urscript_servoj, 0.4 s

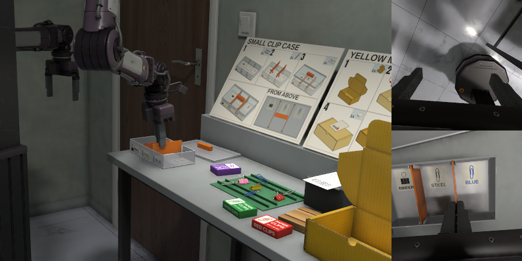R joints -21 9 -15 101 10 -72 33, 348 -194 860, 13 -6 -99, -43 -90 0, 1. L joints -3 -1 9 96 -1 -93 -8, 432 279 932, 0 0 -100, 0 -100 0, 110. Torso joints 945. Base. Camera -912 -1031 1274, 84 48 -24, 50 -86 4
servoj([-0.3668, 0.1556, -0.2618, 1.7558, 0.1718, -1.2483, 0.5772]) # right
rq_move(252) # right
servoj([-0.0556, -0.0093, 0.1524, 1.6744, -0.0125, -1.6179, -0.1401]) # left
rq_move(0) # left
set_torso([0.945])
set_base([0.000, 0.000, 0.0000])

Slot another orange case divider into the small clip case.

servoj([-0.3524, 0.1416, -0.2563, 1.6886, 0.1599, -1.1969, 0.5733]) # right
rq_move(254) # right
set_base([0.000, 0.000, -0.0001])
